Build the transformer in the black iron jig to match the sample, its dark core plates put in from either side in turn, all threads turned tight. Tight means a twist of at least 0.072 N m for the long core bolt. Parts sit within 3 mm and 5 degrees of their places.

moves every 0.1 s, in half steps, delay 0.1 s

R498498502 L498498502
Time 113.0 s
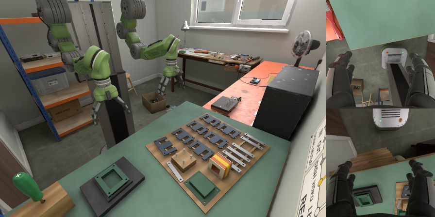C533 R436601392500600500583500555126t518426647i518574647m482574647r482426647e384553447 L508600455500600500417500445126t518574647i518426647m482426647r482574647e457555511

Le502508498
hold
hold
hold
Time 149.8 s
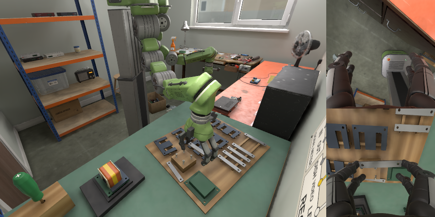C533 R522612345500600499565499424092t518446647i518553646m482546647r482454647e496571414 L590636558500600500479500402126t518574647i518426647m482426647r482574647e513582564

R383480463500496502500t500503500i500495500m500503500r500497500
R383480463m500503500r500497500
R385478463500496500500t500503500i500496500m500503500r500497500
R385480463500496500500
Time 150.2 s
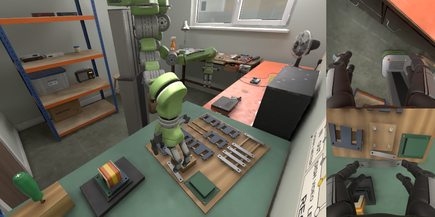C533 R494607335500600500568500426092t518445647i518554646m482548647r482452647e482566408 L590636558500600500479500402126t518574647i518426647m482426647r482574647e513582564

R385480463500496502500
R383480463t500502500
R385478463498496500500t500503501
R385478463498496500500i500494501m500499500r500501500
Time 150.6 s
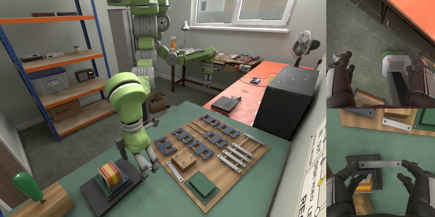C533 R469604327500600501570500428093t518445646i518554646m482550647r482450647e471559400 L590636558500600500479500402126t518574647i518426647m482426647r482574647e513582564

R385482465498496502500t500506500i500492501m500496500r500504500e445438467 Le500502500
R392496468t500508500i500489501m500493500r500507500
R408512472498498500500t500509500i500489500r500507500
R443530483t500506500i500490500m500498500r500502500
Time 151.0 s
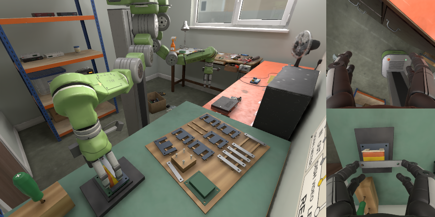C533 R448601320500600501571500430092t518446647i518554647m482546647r482454647e462549395 L590636558500600500479500402126t518574647i518426647m482426647r482574647e513583564

R475536492t500505500i500492500m500502500r500498500
R494526499t500504500i500494500m500504500r500496500
R500508502t500504501i500495501m500504500r500496500
Rt500503501m500504500r500496500
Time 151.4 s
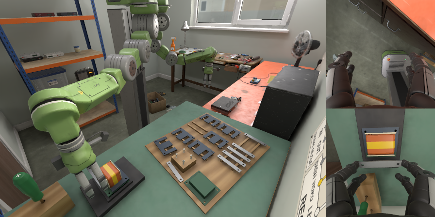C533 R440608317500600501572500430092t518446646i518554646m482545647r482455647e458546392 L589636558500600500479500402126t518574647i518426647m482426647r482574647e513583564

Ri500496501
Rt500503500i500496500r500497500
Rt500503500m500502500
Rm500501500r500499500
Rt500505500i500492500m500497500r500503500
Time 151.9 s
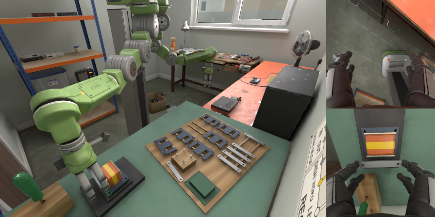C533 R440608317500600500572500430093t518445647i518554646m482550647r482450647e458547393 L590636558500600500479500402126t518574647i518426647m482426647r482574647e513583564

R502498504t500507500i500489500m500493500r500507500
Rt500508500i500488501m500493500r500507500
Rt500507500i500490501m500497500r500503500
R498496502t500505501i500492501m500501500r500499500
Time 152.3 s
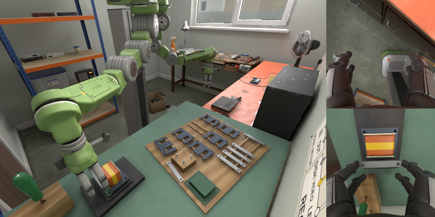C533 R440608317500600500572500430091t518446647i518554646m482543647r482456647e458547393 L590636558500600500479500402126t518574647i518426647m482426647r482574647e513583564

R500508504t500503500i500494500m500504500r500496500e500514498 Le500512500
R501528506i500495500m500505500r500495500
R501544506t500503500i500496500
R502546504m500503499
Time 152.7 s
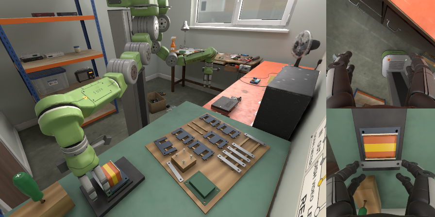C533 R440613318500600500572500430092t518445646i518554646m482547647r482453647e458550393 L589636559500600500479500402126t518574647i518426647m482426647r482574647e513584564

R503540508r500498499
R503524508m500502500r500498500
R501510506t500502500i500496500
R501504506
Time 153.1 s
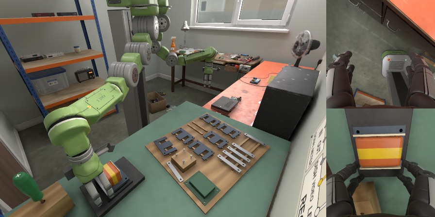C533 R441620318500600500572500430093t518445646i518554646m482550647r482450647e459553394 L590636558500600500479500402126t518574647i518426647m482426647r482574647e513584564

Rt500504500i500494500m500498500r500502500
Rt500508501i500489501m500493500r500507500
Ri500488501m500492500r500508500
Rt500504500i500494500m500498500r500502500
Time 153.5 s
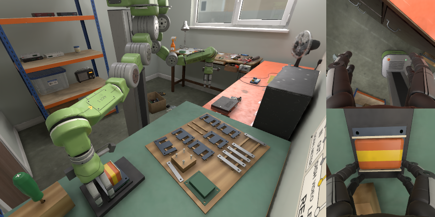C533 R441621319500600500572500430092t518446647i518554646m482546647r482454647e459554394 L590636558500600500479500402126t518574647i518426647m482426647r482574647e513584564

Rt500499500i500501500m500505500r500495500
Rt500498500m500507500r500493500
Rt500498500i500502500m500506500r500494500
Rt500498500i500502500m500505500r500495500
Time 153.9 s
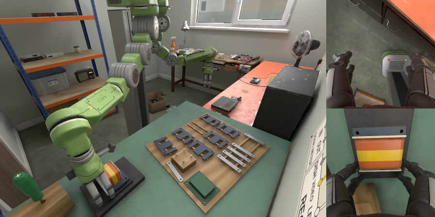C533 R441621319500600500572500430095t518444647i518555646m482550647r482450647e459554394 L590636558500600500479500402126t518574647i518426647m482426647r482574647e513584564

Rt500497500i500503500m500504500r500496500
Rt500493500i500507500m500510500r500490500
Rm500510500r500490500
hold
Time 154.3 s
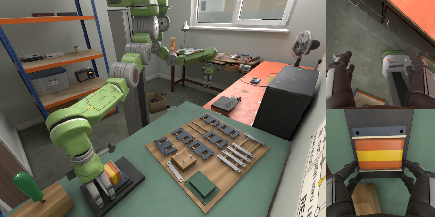C533 R441621319500600500572500430106t518439647i518560646m482558647r482442647e459554394 L590636558500600500479500402126t518574647i518426647m482426647r482574647e513584564

hold
hold
hold
R498484502500502500500
R498458502
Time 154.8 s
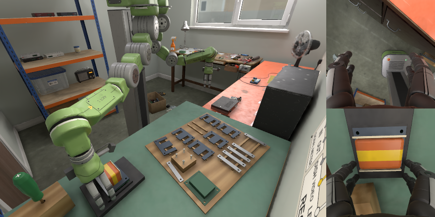C533 R441620319500600500572500430110t518437647i518563646m482562647r482438647e459554394 L590636558500600500479500402126t518574647i518426647m482426647r482574647e513584564

R507428507500494500500
R525406516500480500500
R549418531500462500500
R576456543502442500500
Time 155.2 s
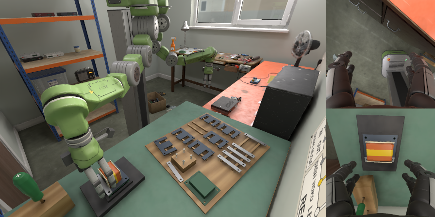C533 R445605320500600499578499437110t518437647i518563646m482562647r482437647e460553395 L589636558500600500479500402126t518574647i518426647m482426647r482574647e513584564

R594492553502428500500
R598508553502424500500
R598514553504424500500
R598516553504424500500
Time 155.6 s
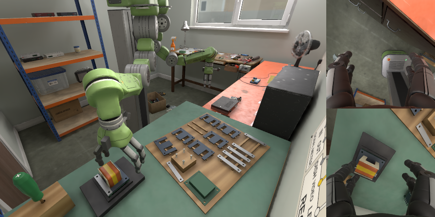C533 R464603330499600498599500484110t518437647i518563646m482562647r482437647e469559405 L590636559500600500479500402126t518574647i518426647m482426647r482574647e513584564

R597516555502424498500
R595514555502424498500
R597514555502424500500
R598516553502424500500
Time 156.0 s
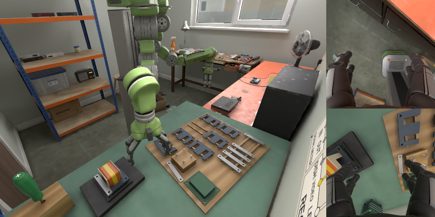C533 R485606341500600499592501539110t518437647i518563646m482562647r482437647e479564415 L590636558500600500479500402126t518574647i518426647m482426647r482574647e513584564

R596516553502424500500
R596514553502424498500
R596512553502424498500
R596512553502426498500
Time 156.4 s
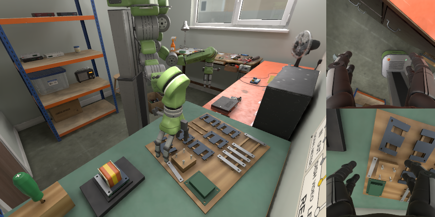C533 R507609352500600499556501583110t518437647i518563646m482562647r482437647e486566424 L590636558500600500479500402126t518574647i518426647m482426647r482574647e513584564

R594514553500426500500
R594514553500426500500
R596512553502426498500
R596512553502426498500
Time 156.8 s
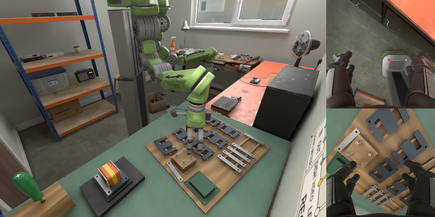C533 R530613365500600500496500600110t518437647i518563646m482562647r482437647e495567431 L590636559500600500479500402126t518574647i518426647m482426647r482574647e513584564

R592512550500428498500
R588512548500430498500
R573516541500442498500e527484512 Le502502500
R548524528500462498500
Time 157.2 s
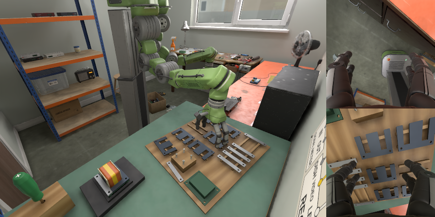C533 R549616374499600500448499585110t518437647i518563646m482562647r482437647e502565434 L590636559500600500479500402126t518574647i518426647m482426647r482574647e513584564

R523520516500482498500
R505510507500494498500
hold
hold
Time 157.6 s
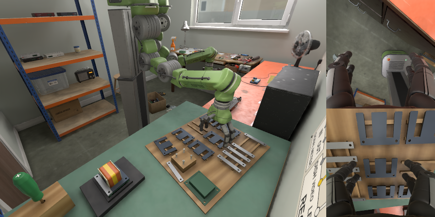C533 R553619376500600501441499580110t518437647i518563646m482562647r482437647e503565435 L590636559500600500479500402126t518574647i518426647m482426647r482574647e513584564

hold
Rt500506500i500495500m500497499r500504499
hold
Rm500496500r500504500
Ri500495501m500496501r500503501
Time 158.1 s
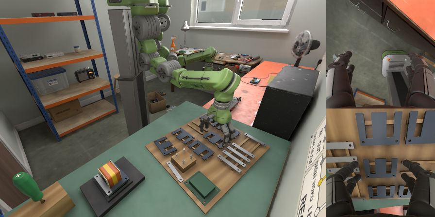C533 R553619376500600501441500581101t518442647i518559646m482559646r482441646e503565435 L590636559500600500479500402126t518574647i518426647m482426647r482574647e513584564

Rt500505501i500490502m500491502r500508502
Rt500499500i500499500m500500499r500501500
R498506502498500500500t500501500i500496500m500496500r500505500
R497522506t500498499i500505499m500504499r500496499
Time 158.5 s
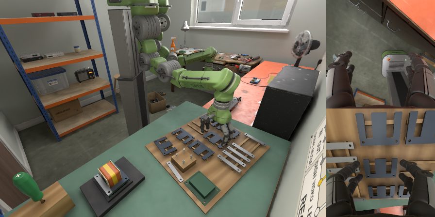C533 R552620376500600500441500581094t518443647i518553647m482555647r482446647e503566435 L590636559500600500479500402126t518574647i518426647m482426647r482574647e513584564

R495528508t500499500
R495524506
R495514506m500501500
R493504507
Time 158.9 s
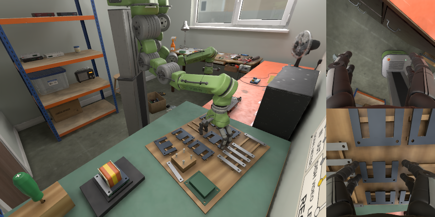C533 R552625377500600500441500581099t518442647i518557646m482557647r482442647e502568436 L590636559500600500479500402126t518574647i518426647m482426647r482574647e513584564

R493500509
Rt500501500r500501500
R498502502r500502500
R500508498t500501500
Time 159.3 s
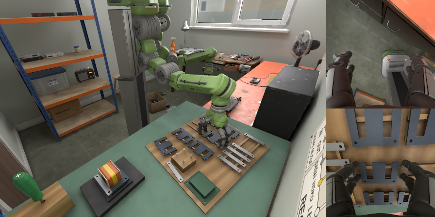C533 R551625378500600500441501581099t518442647i518557646m482557647r482442646e502569437 L590636559500600500479500402126t518574647i518426647m482426647r482574647e513584564

R502510498t500501500
R500504500
hold
hold
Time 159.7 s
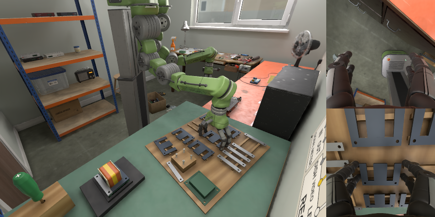C533 R552627377500600500441500581098t518443647i518557646m482557647r482443646e502569437 L590636558500600500479500402126t518574647i518426647m482426647r482574647e513584564

hold
Rt500502500i500497500m500498500r500503500
Rt500505500i500494500m500496500r500505500
Rm500496500r500501500
Rt500501500i500499500m500495500
Ri500494501r500506501
Rt500505501i500489501m500491501r500513501
Rt500509501i500485501m500489501r500516501
hold
R498494502
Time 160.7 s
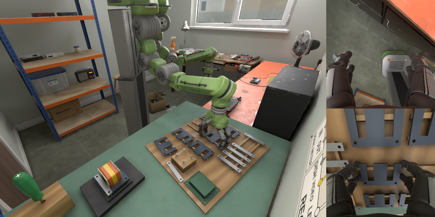C533 R552627378500600500441500581091t518446647i518553647m482553647r482445647e502570437 L590636559500600500479500402126t518574647i518426647m482426647r482574647e513584564

R492478499500504500500m500489500
R482460494500512500500t500507500
R453456484500534500500r500514500
R422464473500556500500
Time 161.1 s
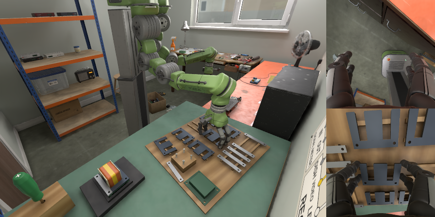C533 R550623377500600500444500583091t518446647i518553647m482553647r482446647e501568437 L590636558500600500479500402126t518574647i518426647m482426647r482574647e513584564

R405470467500566500500
R401470465500570500500
R401468463500570500500
R401470461500572500500
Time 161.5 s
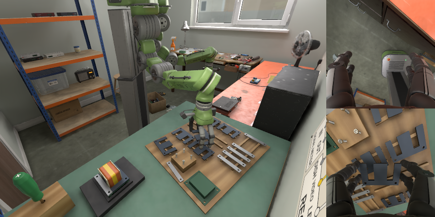C533 R532616370501600499487501599091t518446647i518553647m482553647r482446647e494568437 L589636559500600500479500402126t518574647i518426647m482426647r482574647e513584564

R401470461502572500500
R401470459502570502500
R403470457500570502500
R406470455500572500500
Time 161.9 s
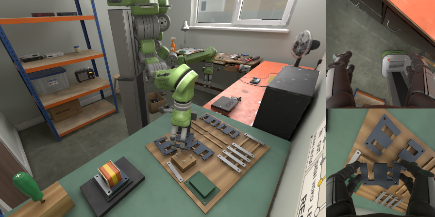C533 R511610361501600500539500592091t518446647i518553647m482553647r482446647e487566433 L590636559500600500479500402126t518574647i518426647m482426647r482574647e513584564

R406468455500570500500
R406468453500570502500
R408470452500570502500
R410468450500570500500e468474453 Le500502500
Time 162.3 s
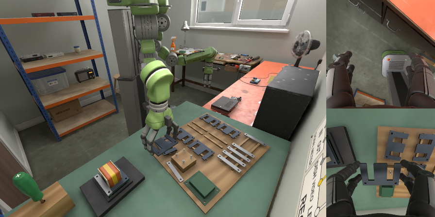C533 R490604351501600500580500560091t518446647i518553647m482553647r482446647e481563425 L590636558500600500479500402126t518574647i518426647m482426647r482574647e513584564

R410468448498570500500
R410470448498570502500
R413470446498570502500
R415470442498570502500
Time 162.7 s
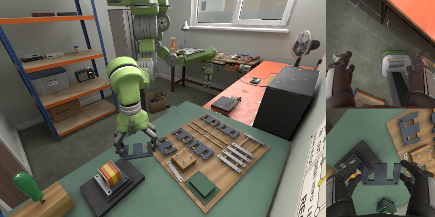C533 R471598340500600500599499511091t518446647i518553647m482553647r482446647e474558413 L590636558500600500479500402126t518574647i518426647m482426647r482574647e513585564

R415478440498570500500
R415494442498568500500
R419524444498564502500
R428556449498558502500
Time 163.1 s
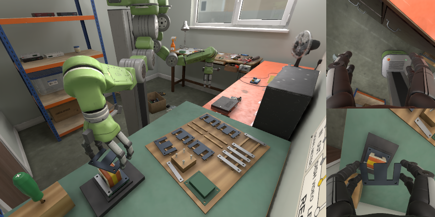C533 R450595325500600501589500454091t518446647i518553647m482553647r482446647e462551397 L590636558500600500479500402126t518574647i518426647m482426647r482574647e513585564

R451582465496542502500
R472592479494526501500
R489578491
R496554498496502500500
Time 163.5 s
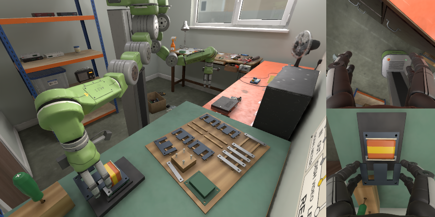C533 R441613318500600501572501431091t518446647i518553647m482553647r482446647e458552393 L589636558500600500479500402126t518574647i518426647m482426647r482574647e514585564

R500528502
hold
R500500502498500502500
hold
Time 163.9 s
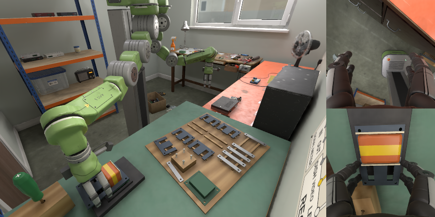C533 R440618318500600500572500430091t518446647i518553647m482553647r482446647e458552393 L590636558500600500479500402126t518574647i518426647m482426647r482574647e514585564

hold
R505496507498498500500
R509496511498496500500
R511498513500496500500
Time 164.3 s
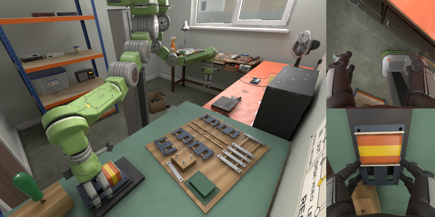C533 R441619318500600500572500431091t518446647i518553647m482553647r482446647e459555394 L590636558500600500479500402126t518574647i518426647m482426647r482574647e513585564

R511496513500496500500
R516496520
R524498528
R529498535
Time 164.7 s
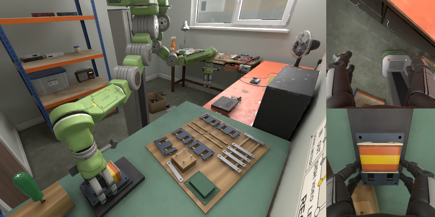C533 R444619321500600499574500433091t518446647i518553647m482553647r482446647e461561398 L590636558500600500479500402126t518574647i518426647m482426647r482574647e513585564

R529498535
R525498530
R516498522
R507502511
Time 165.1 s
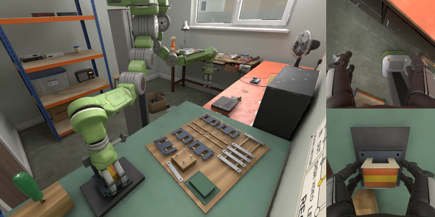C533 R450618328499600499574500433091t518446647i518553647m482553647r482446647e464568404 L590636559500600500479500402126t518574647i518426647m482426647r482574647e513585564

R502506504
hold
hold
hold
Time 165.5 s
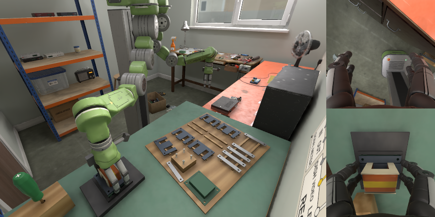C533 R451619328500600499574500433091t518446647i518553647m482553647r482446647e465568404 L590636558500600500479500402126t518574647i518426647m482426647r482574647e513585564

R500500504
R498502504500502500500
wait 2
Rt500505501i500490501m500492501r500510501
Rt500502500i500497500m500497500r500503500
Rt500499500i500501500m500501500r500499500
Rt500499500i500501500m500501500r500499500
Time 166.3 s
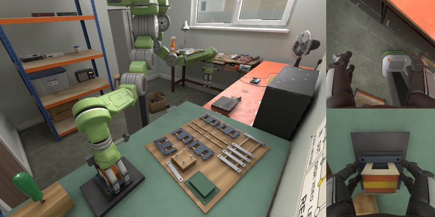C533 R451620328500600500573500432092t518446647i518554647m482553647r482445647e464568404 L590636559500600500479500402126t518574647i518426647m482426647r482574647e513585564

Rt500498500i500501500m500502500r500498500
Rt500497500i500502500m500502500r500498500
Rt500494500i500505500m500506500r500495500
Rt500493500i500507500m500507500r500494500
hold
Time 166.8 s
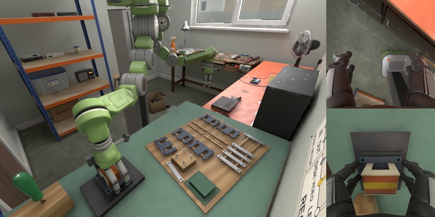C533 R451620328500600500573500432100t518441647i518557647m482557647r482442647e464568404 L590636558500600500479500402126t518574647i518426647m482426647r482574647e513585564

Rt500498500
hold
hold
R500494502
R500474502
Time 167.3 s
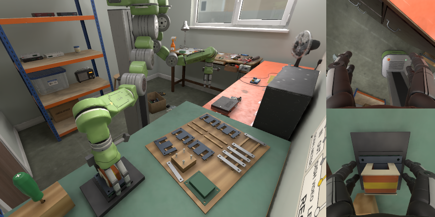C533 R451620328500600500573500432110t518437647i518563647m482562647r482438647e464568404 L590636558500600500479500402126t518574647i518426647m482426647r482574647e513585564

R505454507
R536454523498502504500
R573470541495504508500
R600486551493504509500
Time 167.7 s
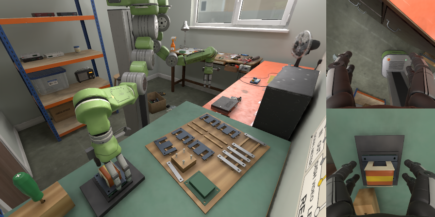C533 R456612331498600498572500431110t518437647i518563647m482562647r482438647e469571408 L589636558500600500479500402126t518574647i518426647m482426647r482574647e513585564

R612496554493504509500
R618504553493506509500
R618506547493506509500
R619504543493506509500
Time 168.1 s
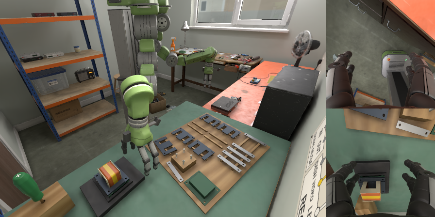C533 R477611340491599493570501429110t518437647i518563647m482562647r482438647e479577417 L590636559500600500479500402126t518574647i518426647m482426647r482574647e513585564

R619504539493506509500
R621504535493506509500
R622504533493506509500
R622502529491504509500
